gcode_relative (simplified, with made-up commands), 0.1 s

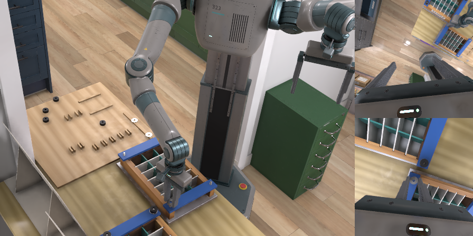R 730 -27 963, 0 0 -100, -44 -90 0, 28. L 576 359 1454, 0 0 -100, 0 -100 0, 128. Base. Camera 1837 225 2320, -74 -17 -65, -28 96 7

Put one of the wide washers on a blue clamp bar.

T1 G91 G1 X-0.2 Y0.2 Z-0.7 A-0.2 B0.2 C0.0 S0.4
T2 G91 G1 X0.0 Y0.4 Z-0.1
